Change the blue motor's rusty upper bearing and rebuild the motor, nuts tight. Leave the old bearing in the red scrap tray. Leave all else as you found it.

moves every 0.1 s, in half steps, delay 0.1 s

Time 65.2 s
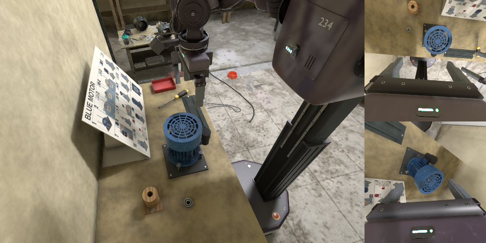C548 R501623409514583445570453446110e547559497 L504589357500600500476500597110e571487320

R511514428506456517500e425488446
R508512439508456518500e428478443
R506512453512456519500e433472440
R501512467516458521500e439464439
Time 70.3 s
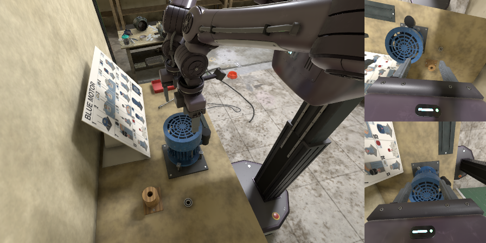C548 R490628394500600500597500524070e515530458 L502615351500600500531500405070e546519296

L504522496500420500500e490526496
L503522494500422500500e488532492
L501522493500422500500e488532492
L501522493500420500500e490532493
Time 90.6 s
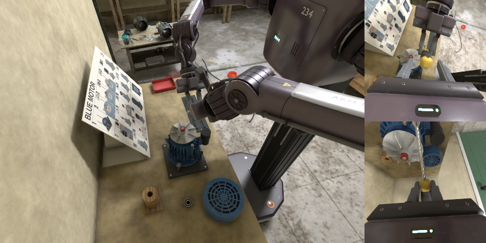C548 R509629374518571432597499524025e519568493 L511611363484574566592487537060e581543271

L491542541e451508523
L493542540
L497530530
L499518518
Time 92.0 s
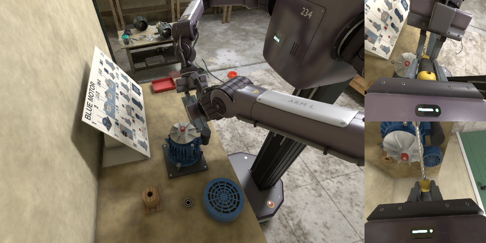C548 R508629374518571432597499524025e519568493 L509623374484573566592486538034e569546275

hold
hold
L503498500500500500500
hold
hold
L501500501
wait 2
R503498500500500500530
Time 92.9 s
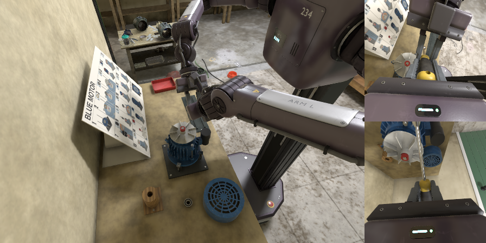C548 R508629374518571432597499524025e519568493 L509623374484574566592487538033e569546275

hold
hold
hold
hold
hold
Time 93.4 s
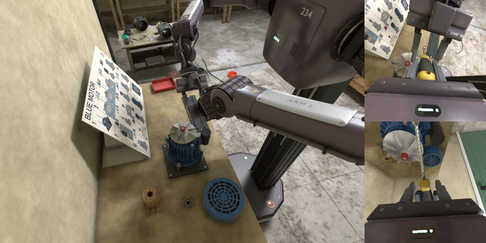C548 R509629374518571432597499524055e519568493 L509623374484574566592487538033e569546276

L504492496
L504482487497500500500
L505468474492502500500
L507452460484504499500
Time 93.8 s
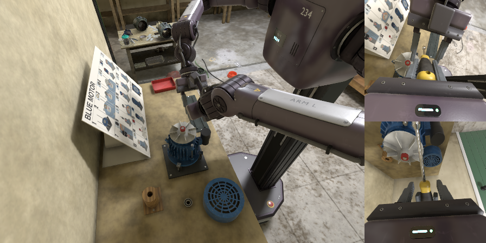C548 R508629374518571432597499524055e519568493 L509622373484574565592487538033e570545275

L510444443480504498500
L512444429477506498500
R501502501504500501480 L513456419473506497500e523456499
R497506500510500504500 L513468416470506497500e516458504
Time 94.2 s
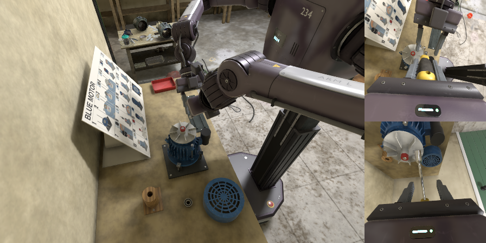C548 R508629374518571432597499524055e519568493 L510611361487583554593491536033e576538273

R487516496521500506500 L513480416470508497500e510468504
R480528495538500509500 L512490418470508497500e506472505
R470534494551500513500 L512496418472506495500e502470510
R464538494563500515500 L512502418472508495500
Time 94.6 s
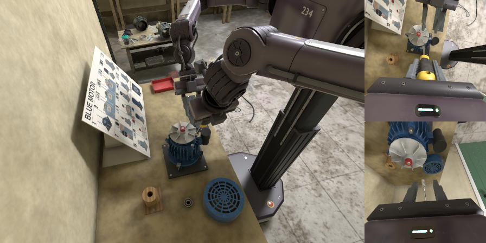C548 R506631374515579441597500524038e513566484 L513606345491592538594496533033e580530274

R463538495564500517500 L513506419472508495500
R469532495557500515500e473448348 L515510420472508495500
R477522501546500513500e489446372 L514510427472508495500
R485512505530500509500e499462411 L511508439474506495500
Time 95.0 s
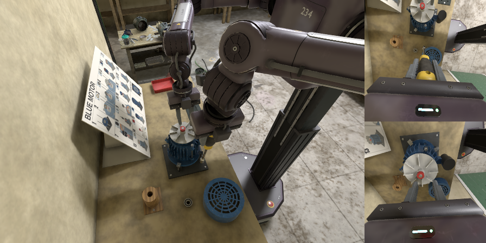C548 R498641372505599485597499524035e504557454 L515608324496599516596499528033e580526275

R492506506516500504500e501482449 L509506456482504496500
R497502506506500503500 L505504474489504497500
L504502487493502499500
hold
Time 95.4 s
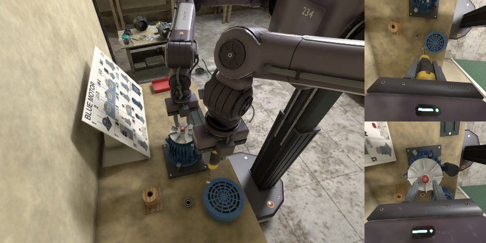C548 R495643372501600500597499524035e504552442 L517610314499600503597500524033e580524276

R501498501
hold
hold
hold
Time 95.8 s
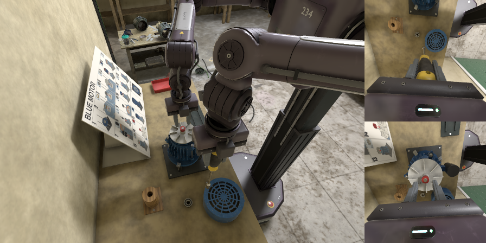C548 R495643372500600500597500524035e504552442 L517610313500600500597500524033e580524276

hold
R503498506 L499498507
R503498506 L499498510
hold
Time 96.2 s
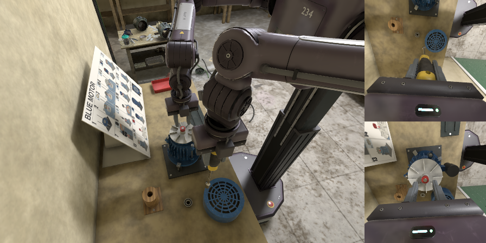C548 R495643372500600500597500524035e504552442 L516610313500600500597500524033e579524276

hold
hold
R503506503
R503514503e500496492
R502524504e500490489
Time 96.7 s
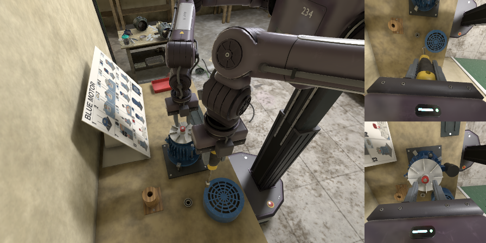C548 R495643373500600500597500524035e504552442 L516610313500600501597500524033e579524276

R500528503e500492486
R503526503e502498486
R503518503e501500490
R503508503e501500493
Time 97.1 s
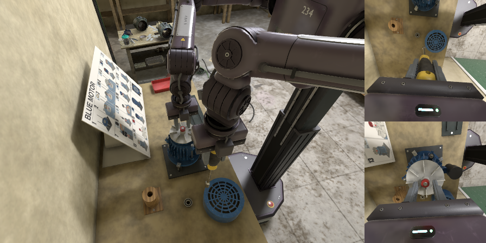C548 R495649373500600500597500524035e504550440 L516610313500600500597500524033e579524276

hold
hold
R503498503500500500464
hold
hold
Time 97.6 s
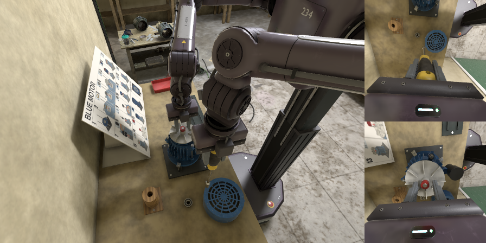C548 R495650373500600500597500524035e504550439 L516610313500600501597500524033e579524276

hold
hold
hold
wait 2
R503486503
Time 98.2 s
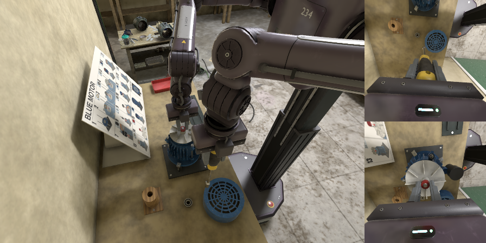C548 R495650373500600501597500524021e504550439 L516610313500600501597500524033e579524277

R500472506
R496460518
R491462538
R478480567
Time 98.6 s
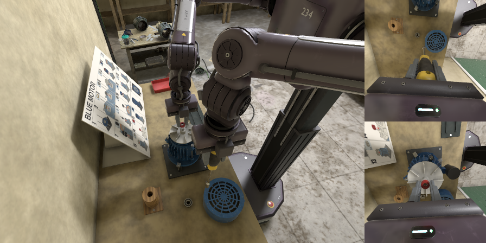C548 R494644375500600500597500524021e504547442 L516610313500600501597500524033e579524276

R469504594
R463528606e502506579
R465544607e506510572
R466554603e509518566
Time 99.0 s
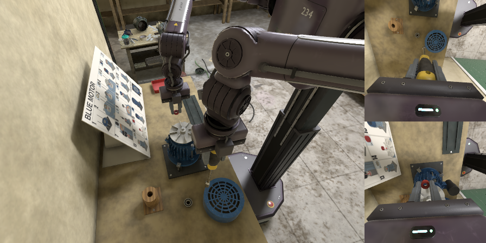C548 R487647395501600500597499524021e504546458 L516610314500600501597500524033e579524277

R467558599e510524562
R467560599e511524552
R469560600e511522546
R467562601e512524539
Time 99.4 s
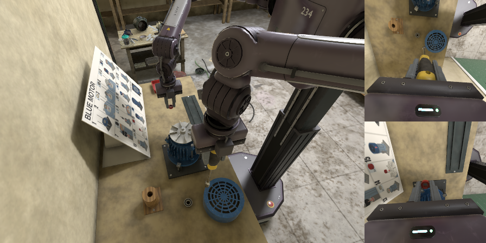C548 R479660416501600501597499524021e507550472 L516610313500600501597500524033e579524276

R466560600
R466560600
R466560600e515540528
R467560599e515544522
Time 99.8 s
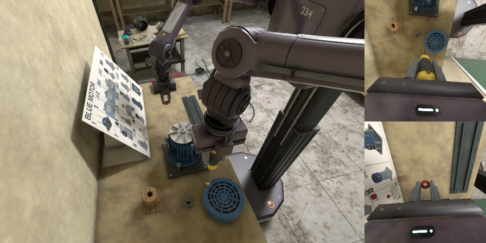C548 R472674438501600500597499524021e510556480 L516610314500600500597500524033e579524276

R467560599e510540510
R466560597e510544501
R467560596e507554493
R473554587e504550484
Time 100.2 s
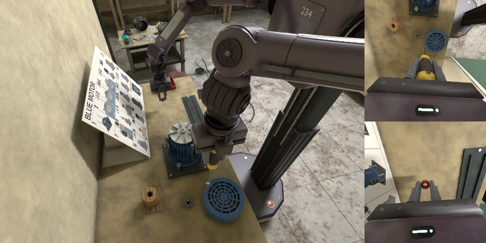C548 R465686457501600500597499524021e513565484 L516610314500600500597500524033e579524276

R478548573e501546473
R486548544e499548463
R496548518e500550459
R500540503e500542459
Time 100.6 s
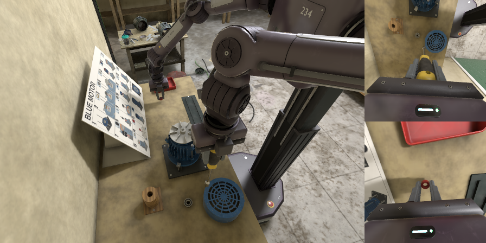C548 R459698473501600500597499524021e514575480 L516610314500600500597500524033e579524276

R501526499e501532467
R503512500
hold
hold
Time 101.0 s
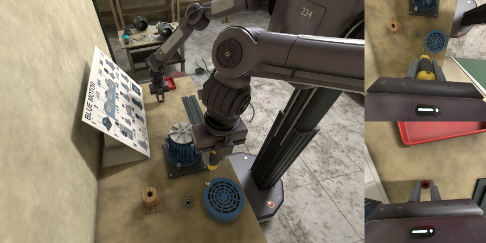C548 R459704473501600500597499524021e514581475 L516610314500600500597500524033e579524276

hold
R503498500
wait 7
R503498500500500500515
hold
hold
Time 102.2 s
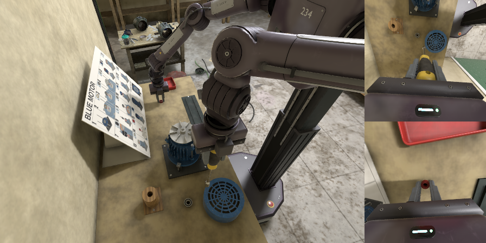C548 R459704473501600500597499524021e514581475 L516610314500600500597500524033e579524276

hold
hold
hold
hold
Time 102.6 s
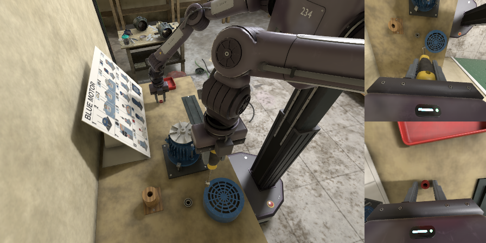C548 R459704473501600500597499524036e514581475 L516610314500600500597500524033e579524276

R506490500
R506478500500502500490
R507460490
R515442470500500500500
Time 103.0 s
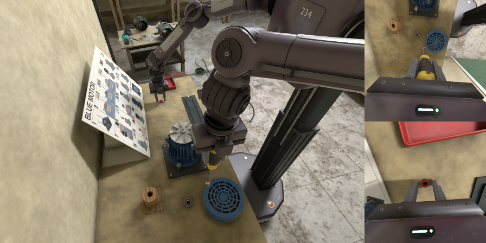C548 R459702473501600500597499524036e514579477 L516610314500600500597500524033e579524276

R522432444
R533434421
R538436404500500500500
R538436398e491464495
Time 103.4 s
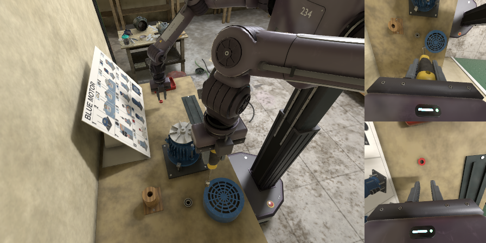C548 R464688460500600500597500524026e514568485 L516610314500600500597500524033e579524276

R537436400
R538436401
R540436403
R537436403
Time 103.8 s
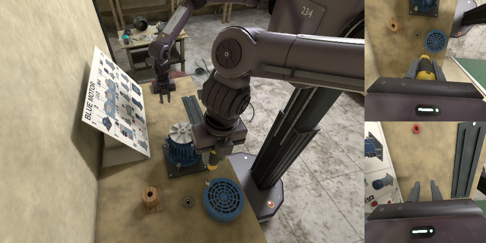C548 R472674437500600501597500524026e512561484 L516610314500600500597500524033e579524276

R538436401e477478454
R538436401e476478447
R537436403e477482443
R538438404e481480441
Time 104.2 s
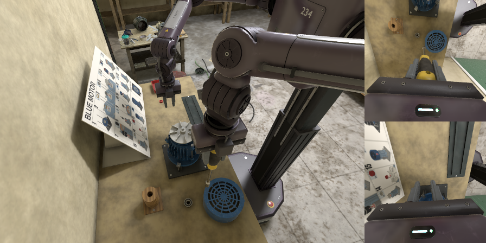C548 R480660416500600501597500524026e508556476 L516610314500600500597500524033e579524276

R538438401e480480431
R540442400e484466418
R540452397e488466408
R539464394e494466398
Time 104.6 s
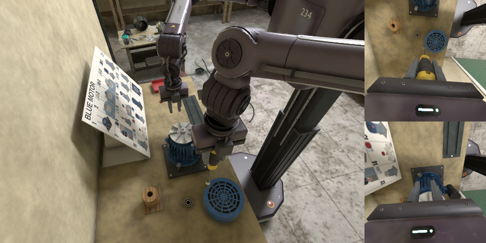C548 R488647394500600501597500524026e505551462 L516610314500600500597500524033e579525277

R537480406e500476407
R529492426
R519514454
R509538481
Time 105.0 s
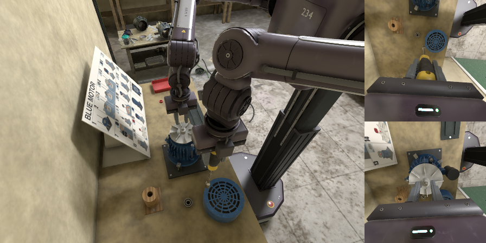C548 R494644374500600501597500524026e504546443 L516610313500600501597500524033e579524277

R504546498
R502538504499500501474
R503524503
hold
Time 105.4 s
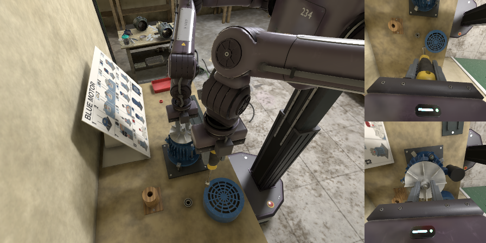C548 R495653373500600501597500523026e504551439 L516610314500600500597500524033e579524277

hold
hold
hold
hold
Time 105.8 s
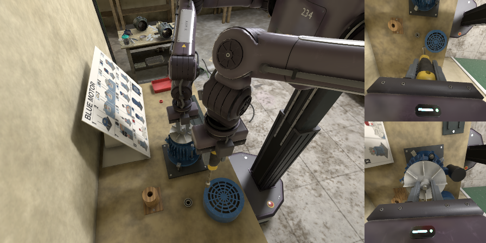C548 R495653373500600501597500524026e504552439 L516610313500600501597500524033e579524276

hold
hold
hold
R503486503
R502468504
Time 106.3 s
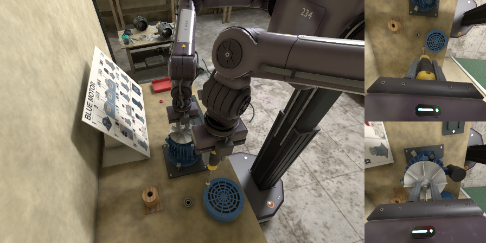C548 R495653373500600500597500524023e504552439 L516610313500600501597500524033e579524277

R499448510
R492436520
R480450547e498466542
R468474574e499478559
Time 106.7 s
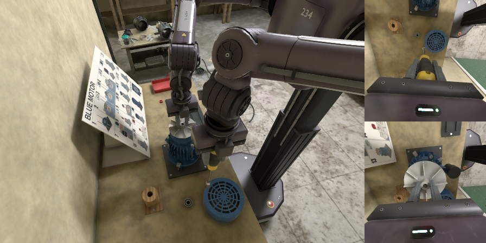C548 R494643374500600500597500524023e504547443 L516610313500600501597500524033e579524277

R457500597e501494575
R453520607e505500576
R453538605
R456552599
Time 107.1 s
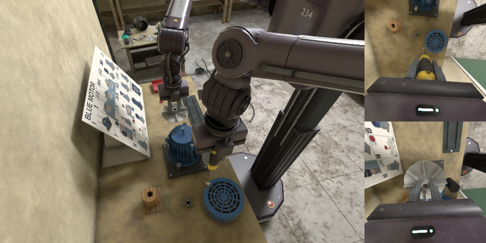C548 R485642393500600500597500524023e505544459 L516610314500600501597500524033e579525277

R459566593500500500500
R460572589
R463576586
R464578584e502532516
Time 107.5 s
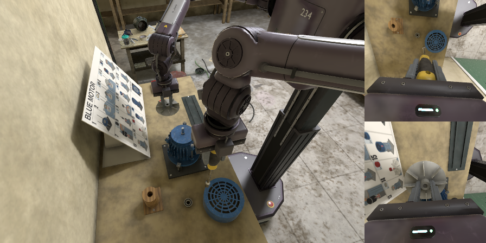C548 R476656414501600500597499524023e507550471 L516610314500600501597500524033e579525276

R463580583
R463580583
R464580584
R464576582e507560498
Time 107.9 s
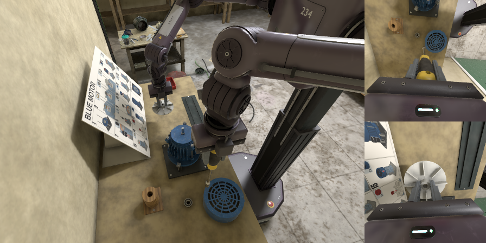C548 R467674432501600500597499524023e508558474 L516610314500600500597500524033e579524276

R469576573
R475574559
R485564533e508564469
R496556510
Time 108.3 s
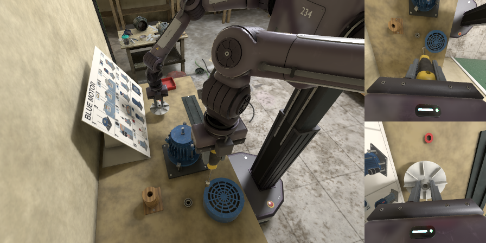C548 R460692448501600500597499524023e509570473 L516610314500600500597500524033e579524276

R504544501
R504528498
R504512498
hold
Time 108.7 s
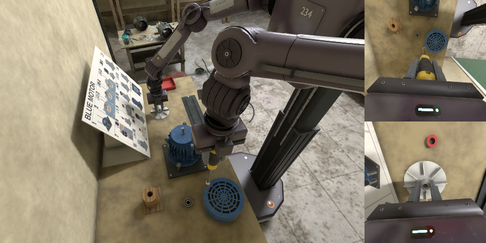C548 R459702450500600500597500524023e511580467 L516610314500600500597500524033e579524276

hold
hold
R503500500500500500510 L500496508499510499500
R503498500500500500503 L499496516499524499500
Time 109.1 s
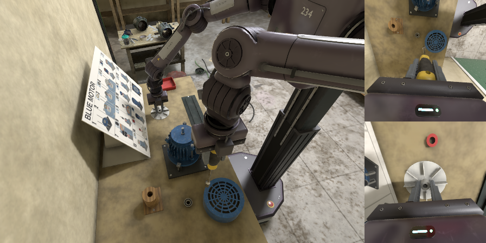C548 R459702449500600500597500524023e511580467 L516610314500600500597500524033e579524276

R501486501 L495494528500544500500
R501470501 L493492540501564501500
R501446501 L490492551500584500500e467476529
R504432501 L489490558500598500500e460474536
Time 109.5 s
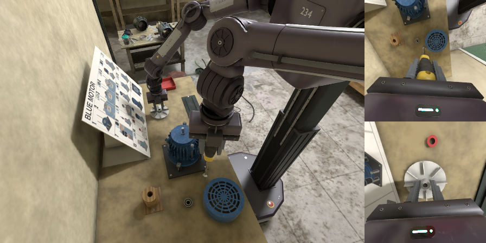C548 R459698449500600500597499524026e511578469 L514609321500600500599500483033e575522279

R504442501 L486488561500604503500e460474539
R504462501 L486490561501604501500e462476541
R503480500 L488490560500604500500e460478545
L488490560500604500500e463476548
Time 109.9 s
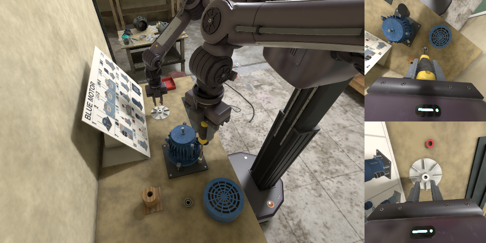C548 R459688450500600500597500524026e510569476 L511607332500600500566500425033e567516287

L486490558501604501500e467476549
L488490560501606501500e469478550
L489490561501606501500e470478555
L488490560500604500500e470478557
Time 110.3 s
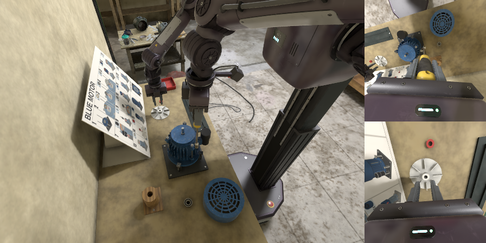C548 R459688450501600500597499524026e510569476 L507605347500600500481500402033e561511297

L488490560500604500500e473478560
L486490558501604501500e479478560
L486490558501604501500
L489490558500606500500
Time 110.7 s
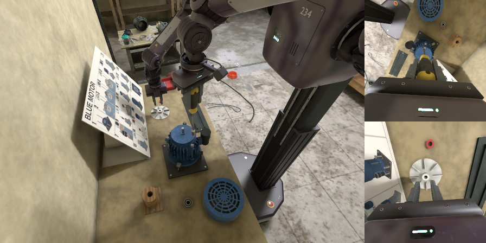C548 R459688450501600500597499524026e510569476 L504604361500600500417500445033e556505310

L489492558500606500500
L488494560501604501500
L486502558501604501500
L487512557500604500500
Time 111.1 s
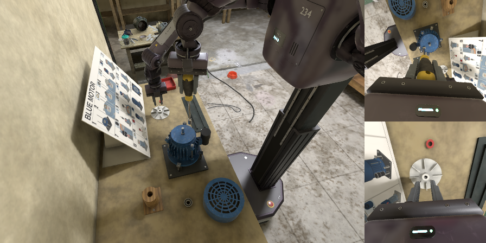C548 R459688450501600500597499524026e510569476 L501602373500600500401500512033e553501324

L487520557500604500500e488500577
L489524555500600500500e489504575
L493530543500578500500e486512558
L497536527501552501500e484520540
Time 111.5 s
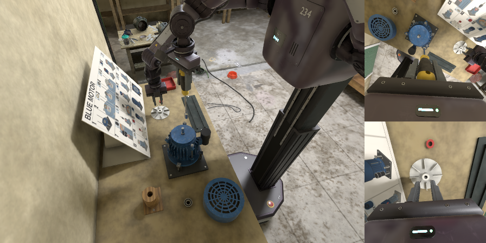C548 R459688450501600500597499524026e510569476 L497608387500600499444501583033e551501339

L499534513501526501500
L503526503500510500500
L503512497
L503502497
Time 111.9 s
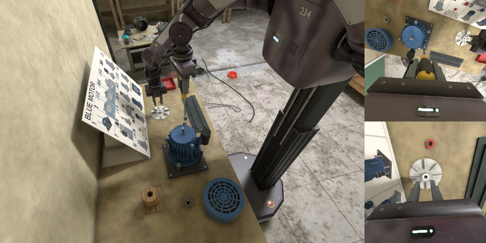C548 R459687450501600500597499524026e510569476 L496615390500600499460501592033e549504345

L504498498
hold
hold
hold
hold
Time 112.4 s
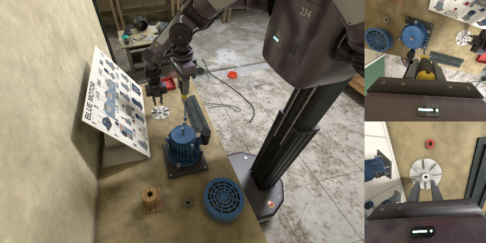C548 R459688450501600500597499524026e510569476 L496615390500600499460501591033e549504345

hold
R504496496 L504498496
R504496493 L505498491
hold
hold
